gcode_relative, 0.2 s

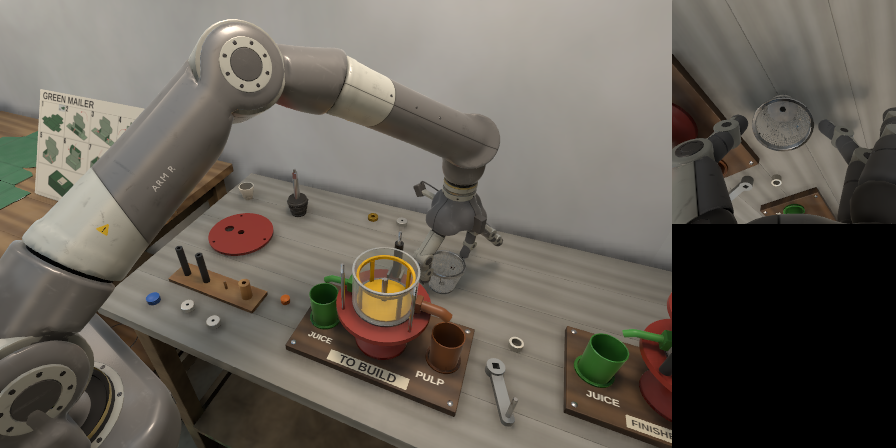R 713 -181 71, 2 -1 -100, 96 -27 2, 98, tips 0 -62 176, 30 124 157, 0 59 178, -30 125 157. Base. Camera 98 -404 658, 60 51 -61, 63 -77 -3

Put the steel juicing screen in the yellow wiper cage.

G91 G1 X0.0 Y0.0 Z0.0 A0.0 B0.0 C0.0 S90.9
M100 (thumb) 0.0 5.2 0.1
M100 (middle) 0.0 -5.3 0.0
